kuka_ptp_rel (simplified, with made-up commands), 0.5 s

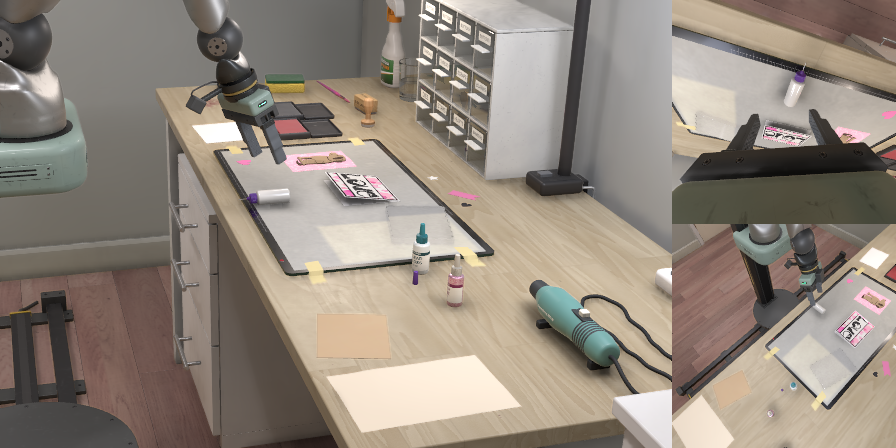R joints 31 25 17 137 3 -2 -40, 450 -88 105, 37 1 -93, -34 93 -12, 70. Torso joints 515. Camera 18 -1928 742, 27 89 -38, 96 -28 2

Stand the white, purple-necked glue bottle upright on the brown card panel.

PTP_REL {A1 0.10, A2 7.03, A3 2.45, A4 3.73, A5 8.25, A6 -13.69, A7 9.99}
